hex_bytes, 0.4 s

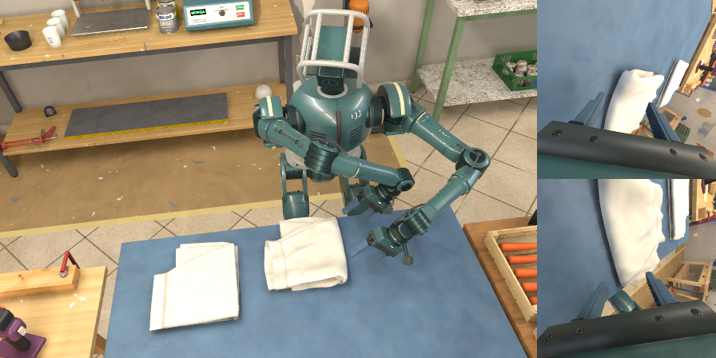R 212 1202 983, -71 69 -8, -69 -72 -8, 65. L 218 1203 812, -72 69 -8, -69 -72 -8, 71. Base. Camera 1289, -4 72 70, 100 6 0

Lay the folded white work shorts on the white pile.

7FB79A91A7F67FE7FF67A7E77CC9638008008005B5800800800
